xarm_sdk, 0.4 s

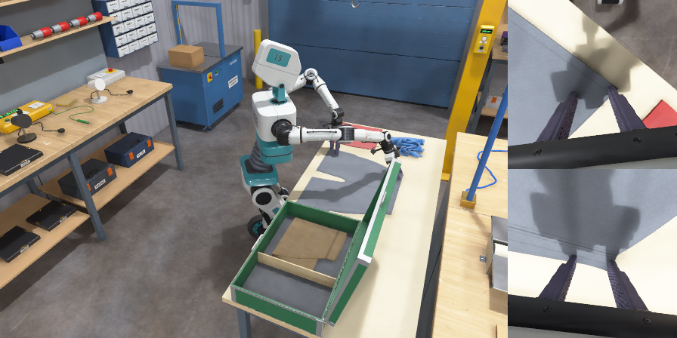R 718 -297 19, 40 -26 -88, 54 84 0, 56. L 452 57 15, 0 -1 -100, -16 99 -1, 56. Base. Camera -362 -1909 1319, 12 81 -57, 98 -17 -4
right.set_servo_cartesian([717.5, -297.5, 19.3, 180.0, 28.1, 147.0])
right.set_gripper_position(370)
left.set_servo_cartesian([451.9, 57.3, 14.8, -179.7, -0.1, -171.1])
left.set_gripper_position(371)
base.move(0.0, 0.0, 0.0)

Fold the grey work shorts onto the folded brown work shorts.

right.set_servo_cartesian([720.3, -299.2, 12.3, 180.0, 28.2, 147.0])
left.set_servo_cartesian([451.9, 57.3, 10.7, -179.7, -0.1, -171.1])
base.move(-0.1, 0.0, 0.0)
